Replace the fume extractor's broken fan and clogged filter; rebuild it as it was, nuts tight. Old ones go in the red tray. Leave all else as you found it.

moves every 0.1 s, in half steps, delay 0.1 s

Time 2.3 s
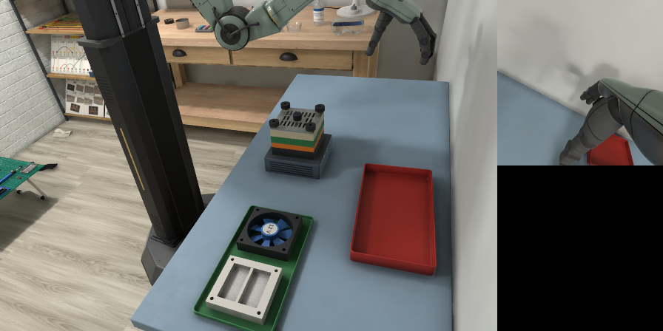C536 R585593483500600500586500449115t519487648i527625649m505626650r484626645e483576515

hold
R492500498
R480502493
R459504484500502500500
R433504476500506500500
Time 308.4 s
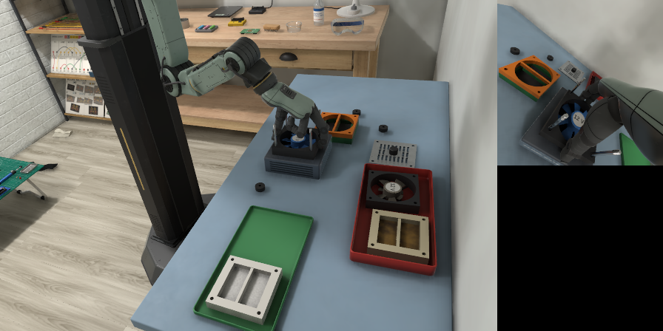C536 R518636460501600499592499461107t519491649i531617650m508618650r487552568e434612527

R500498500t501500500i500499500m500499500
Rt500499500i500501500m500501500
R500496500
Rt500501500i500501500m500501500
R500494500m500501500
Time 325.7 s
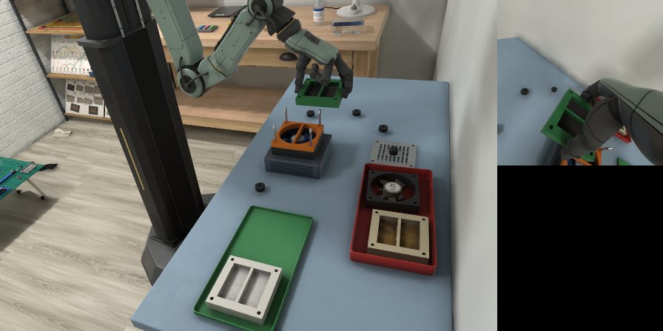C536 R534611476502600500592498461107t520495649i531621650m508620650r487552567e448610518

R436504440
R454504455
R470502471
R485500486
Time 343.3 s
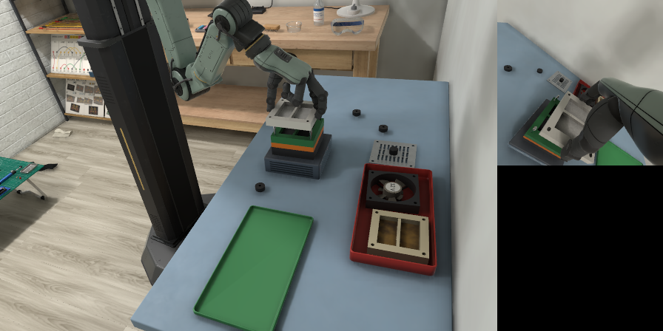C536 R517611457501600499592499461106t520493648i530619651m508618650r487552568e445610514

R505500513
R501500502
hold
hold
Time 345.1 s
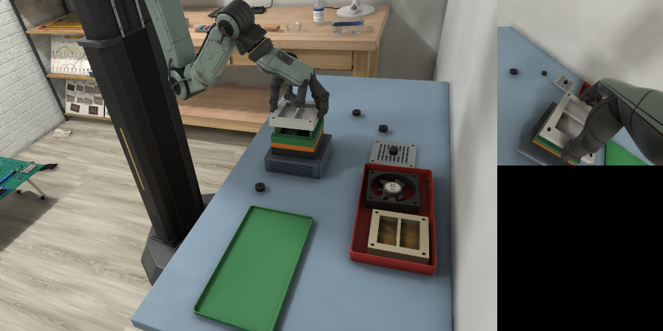C536 R518614461503600501592498461106t519493648i530619651m508618650r487552568e442611518

hold
hold
Rt500539501
hold
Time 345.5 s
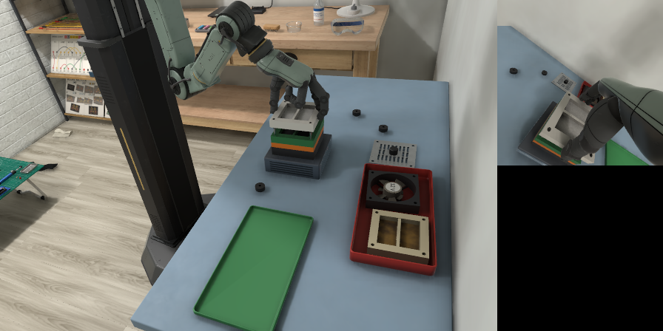C536 R518615461503600501592498461106t519493648i530619651m508618650r487552568e442611518

R500502500
R500516500
R500530500
R500530500
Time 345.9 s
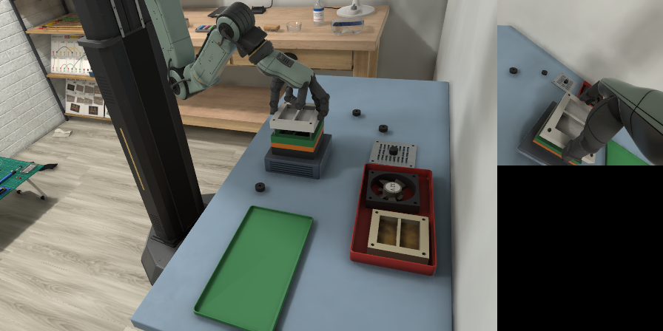C536 R518616461503600501592498461106t518493648i530619651m508618650r487552568e441611519

R500520500t503540501
R500510500499500498500
hold
hold
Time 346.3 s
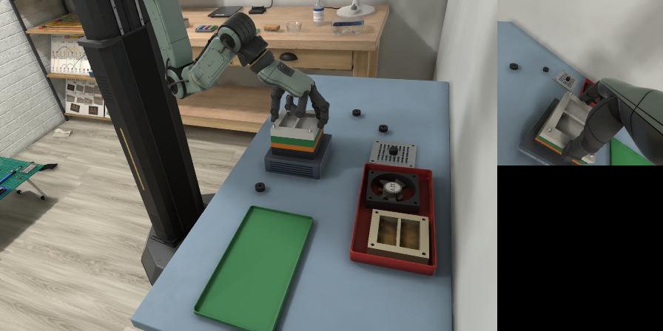C536 R518621461503600501592497461106t518493648i530619651m508618650r487552568e439611522

Rt502530502i500489502m500488500
R500498500t500510501i500496501m500496500
Rt500499500i500501500m500501500
R500496500
Ri500502499m500501500
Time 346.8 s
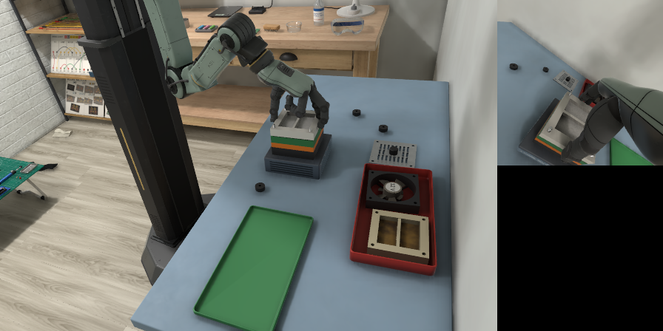C536 R518621461504600501592497461109t518491648i530619651m508619650r487552568e439611522

R500494500t500501501m500501500
R500486500t500499500m500503500
R500476500t500497499m500504500
R500466500i500505499
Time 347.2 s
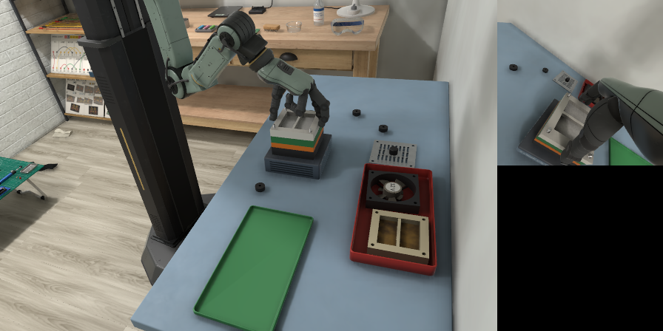C536 R518619461504600500592497461110t518490648i530617652m508621650r487552568e439611521

R504460500t501505501i501506498m500498500r500497512
R520470498t501510501i501502498m500493500
R540488498501500502500t501512501i501496499m500490500r500498509
R569496495t500511500i500495498m500490500
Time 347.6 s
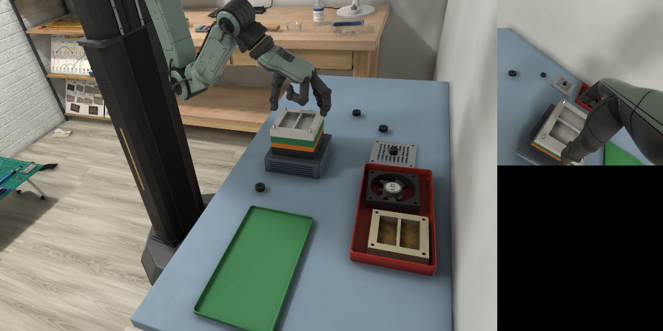C536 R520612460504600500592497461106t519493648i530617652m508620650r487549577e444610517

R592498491t500510500i500496498m500490500
R608500491498500501500t500511500i500495499m500490500
R617502491498500501500t500511500i500493500m500489500
R620508491500500500500t500511500i500490500m500489500
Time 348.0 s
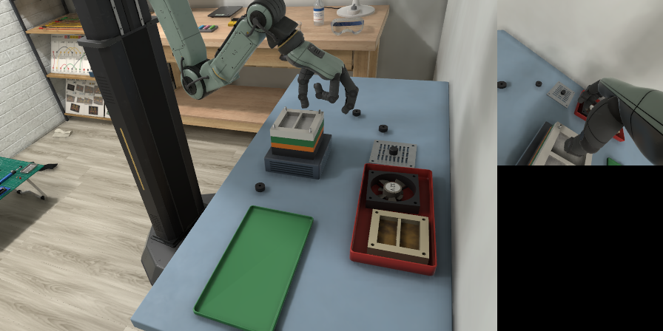C536 R539612459502600501592499461082t519507648i531611650m508607650r487548580e456607509

R617520491500500500500t500511500i500490500m500489500
R614542490t500510500i500490500m500490500
R611560492497500499500t500509500i500490500m500490500
R591574494t500508500i500489500m500495500
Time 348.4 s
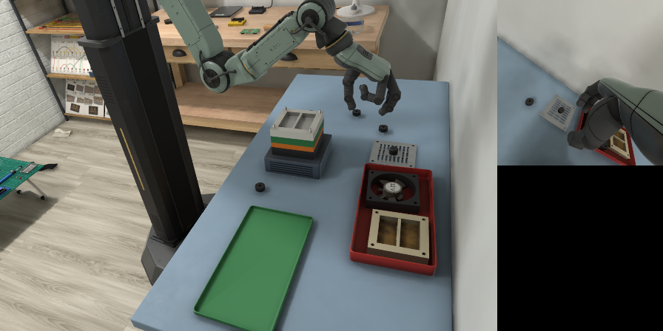C536 R565617457500600501592501461055t519521648i531598650m508592650r487548580e471601504

R569580495t500501500i500489500m500495500
R539572496t500502500i500495500m500495500
R515554498t500502500i500496500m500496500
R503534501t501508499i500496499m500496499r500500499
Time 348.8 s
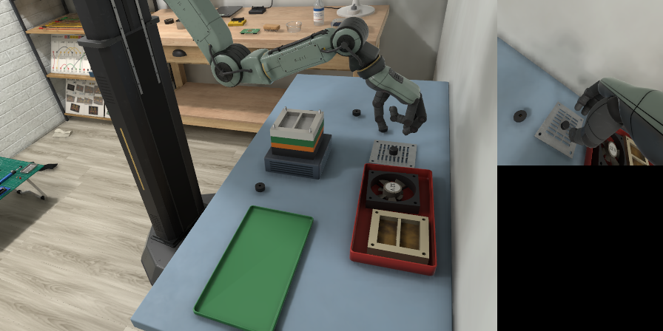C536 R580632456499600501592501461039t519527649i531585650m508585650r487548580e478597503

R500516500t500499500i500498500m500499500r499500500
Rt500499500i500499500r499500500
Rm500501500r500500501
Rm500501500
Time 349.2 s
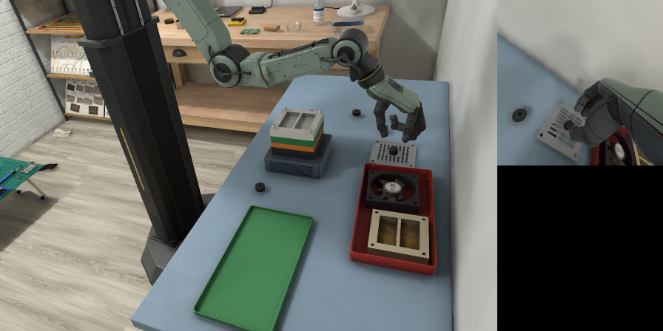C536 R581637456500600500592500461034t519529648i531582650m508582650r486548579e477598504

Rt500501500
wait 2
R500502500
Re498492501
Re498484501
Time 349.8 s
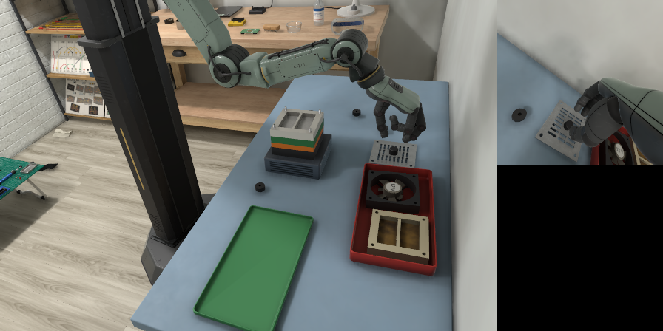C536 R581637456500600500592500461033t520530648i531582650m508583650r487548580e477598504

Re497478502
Re497474502
Re495468503
Re495464503
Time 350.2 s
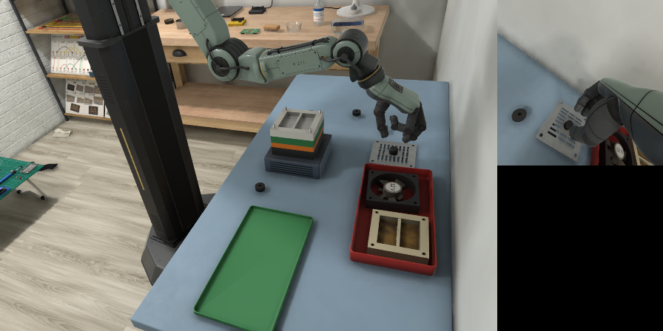C536 R581637456500600500592500461033t520530648i531582650m508583650r487548580e477594504

Re497464502
Re497466502
Re497468502
Re498472501
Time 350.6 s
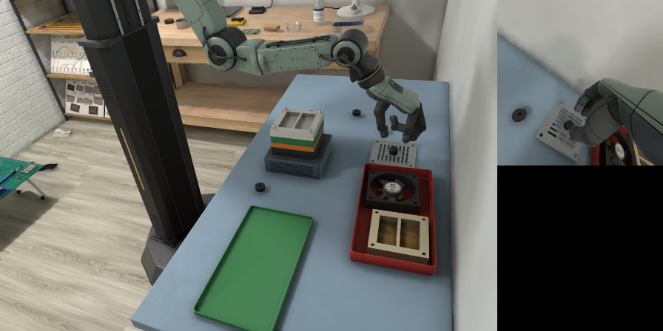C536 R581637456500600500592500461033t520530648i531582650m508583650r487548580e476586505

Re498478501
R500498500
hold
hold
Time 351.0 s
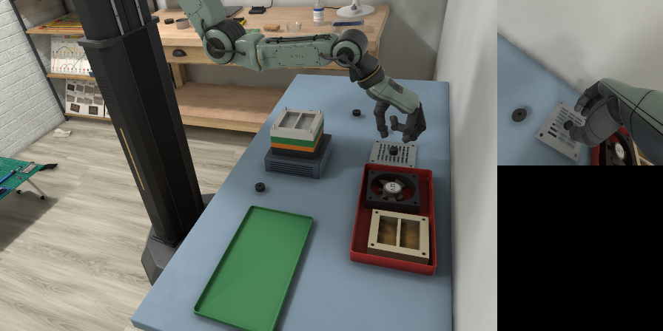C536 R581637456500600500592500461033t520530648i531582650m508583650r487548580e476581505

hold
R498514501
R498532501
R498544501
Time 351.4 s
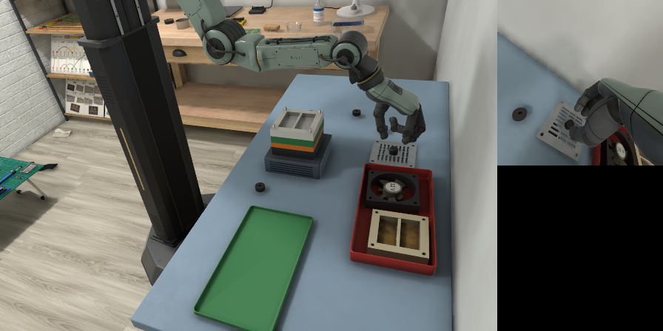C536 R581639456500600500592500461033t520530648i531582650m508583650r487548580e476581505

R499546498
R499534498
R500516500500500500500i500499500m500498500
Rt500504500i500495500m500495500
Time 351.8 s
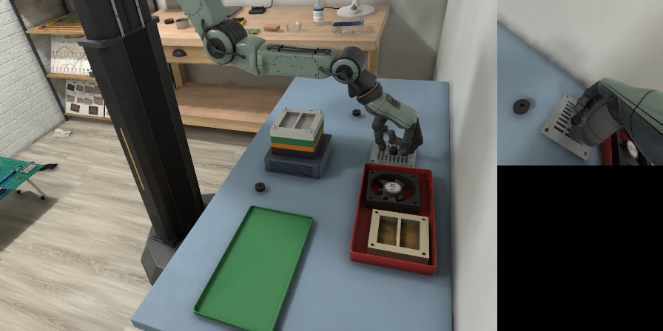C536 R581648456500600500592500461033t520530648i531582650m508583650r487548580e476581504

Rt500507500i500492500m500492500
R500500500t500510500i500495500m500495500
Rt500503500i500495500m500495500
Rt500503500i500496500m500496500
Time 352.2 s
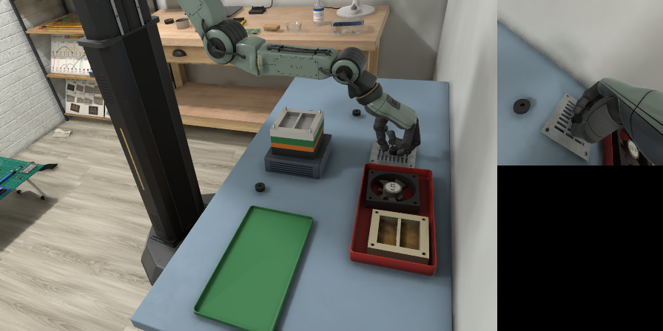C536 R581648456500600500592500461018t520538648i531575650m508575650r487548580e476581504

Ri500499499m500499499r500500499
Rt501515496i499494498m500494497r500500497
Rt503527490i498488495m499489494r500500496
R500492500t503527489i498486495m499488494r500500496
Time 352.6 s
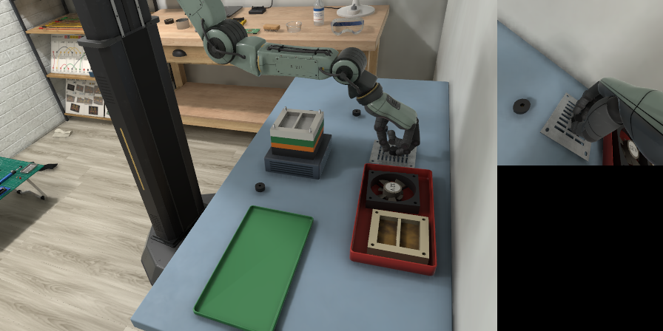C536 R581648456500600500592500461013t520540648i531573649m508573649r487548578e476581504

R500480500t503526490i498486495m499487495r500500496
R500462500t503524491r500500497
R500446500r500500497
R498432501t502522492i497487496m500490496r500501497
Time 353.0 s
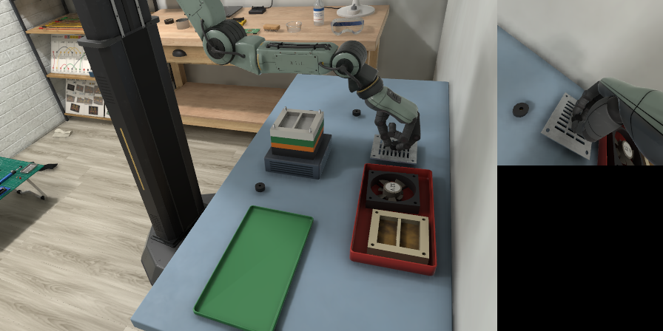C536 R581642456500600500592500461011t520542648i531572649m507571649r487548573e476581505

R496426500t502520493i497489496m500491496r500501497
R482422501t502518494i498489497m500492497r500501497
R464422502t501516495i498490497m500493497r500501497
R440426504t501515495r500501498
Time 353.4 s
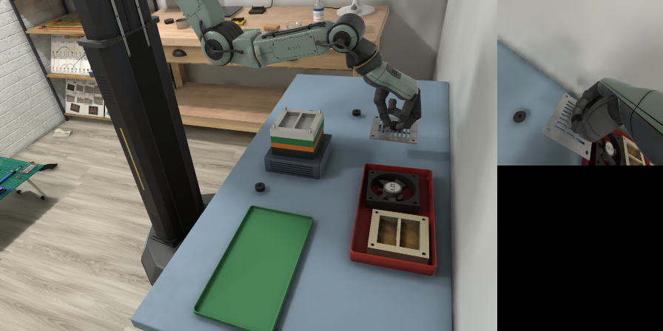C536 R578626456501600500592499461011t520541648i531573650m507572649r486550569e474582505

R419430507t501513496i498492497m500494498r500502499
R403442507t501512496m500495498
R394456508
R392474509i498493498
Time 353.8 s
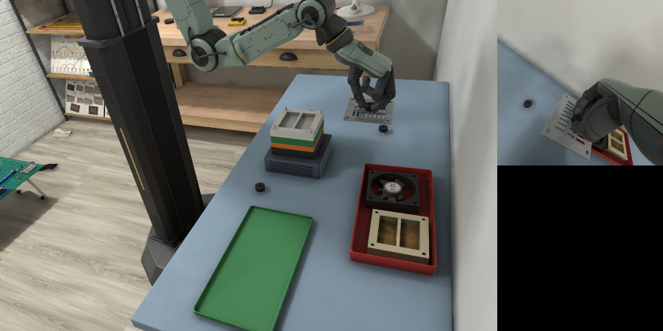C536 R559612457501600500592499461012t519541648i531573650m507572649r486552568e464587508

R392488509t501513496i498492498
R390498510t501514495i498491497m500494497
R392504509
R401506508
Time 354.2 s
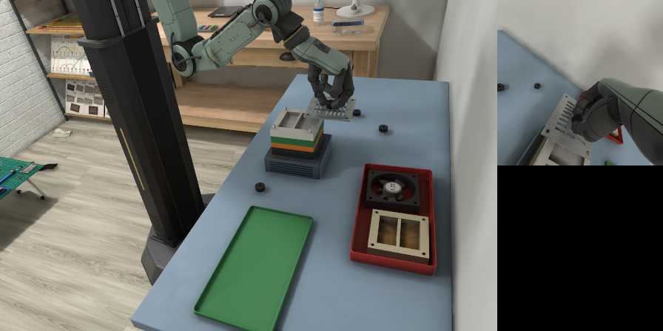C536 R536610459501600500592499461012t519541648i531572650m507571649r486552568e449591515

R414506508t502516495
R438504505t502518494i498490496m500493497
R462502501
R482500501
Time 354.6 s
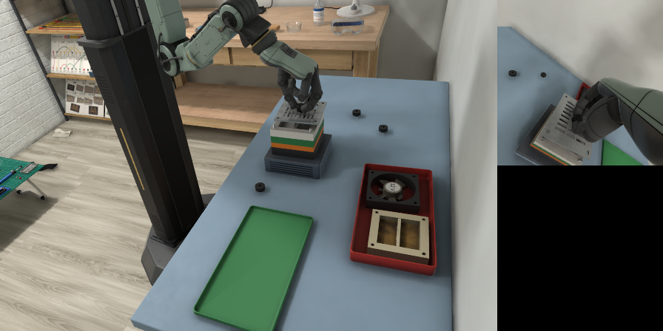C536 R519610461501600500592499461012t519541648i530572649m507571649r486552568e437593524

R494500501t502519494i498489497m500492497
Rt502520493
hold
Rt502518494i498489496
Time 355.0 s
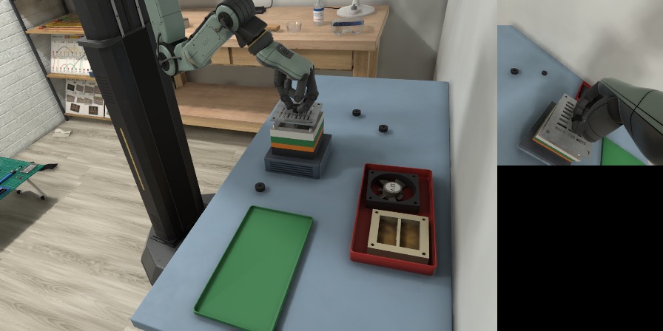C536 R518611461500600500592500461011t519541648i531573650m507572649r486552568e436593524

Rt502516495m501493497
Rt502515495i498490496
Rm500494497
Rt502515495i499491497
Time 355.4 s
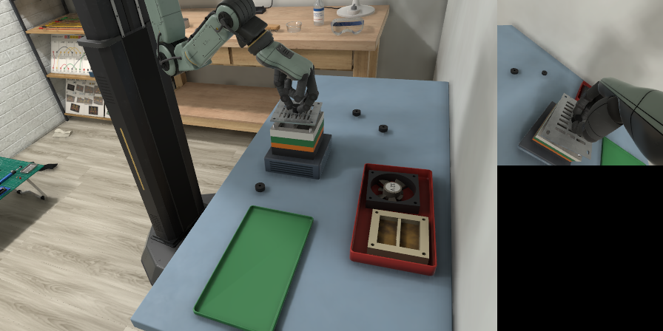C536 R518611461500600500592500461012t519541648i530572650m508572649r486552568e437593524

hold
hold
R500506500499504498500t502516495
R499510498500508496500
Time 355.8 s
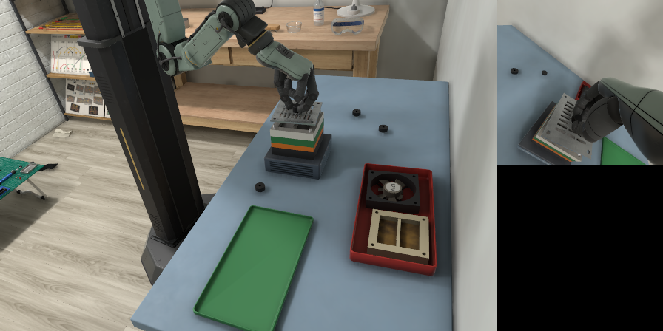C536 R518611461500600500592500461012t519541648i531572650m507572649r486552568e437593524

R497514499499508494500
R498514501499508494500
R498512501
R500508500
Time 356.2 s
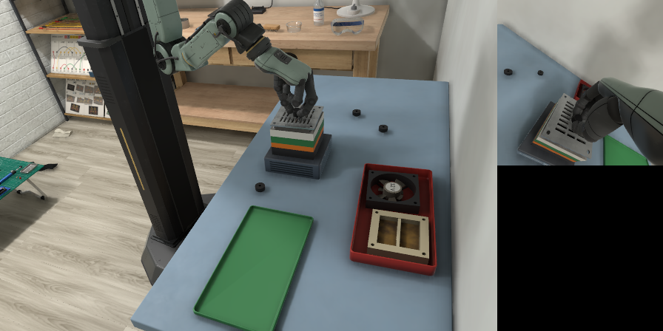C536 R517614461504600500589496455012t519541648i531572650m507572649r486552568e433593528

R500506500
R500504500
R500502500
hold
